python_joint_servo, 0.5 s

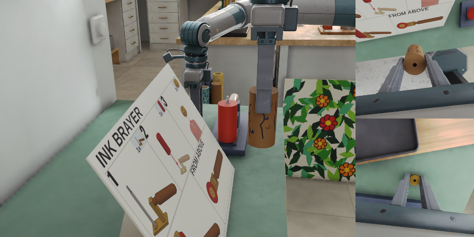R joints 90 24 -95 86 -89 85 -114, 665 -99 16, 0 0 -100, -7 -100 0, 24. L joints 139 55 -121 116 118 -89 49, 489 324 242, 0 0 -100, -7 -100 0, 49. Torso joints 608. Base. Camera 524 951 481, 17 -90 -40, -98 -17 -4
right.servo_j([1.578, 0.414, -1.654, 1.501, -1.562, 1.488, -1.981])
right.gripper.move(0.024)
left.servo_j([2.423, 0.963, -2.113, 2.026, 2.056, -1.550, 0.861])
left.gripper.move(0.049)
torso.move(0.608)
base.move(0.000, 0.000, 0.000)

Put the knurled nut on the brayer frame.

right.servo_j([1.633, 0.410, -1.625, 1.513, -1.516, 1.542, -2.021])
right.gripper.move(0.000)
left.servo_j([2.424, 0.964, -2.113, 2.026, 2.057, -1.551, 0.861])
left.gripper.move(0.039)
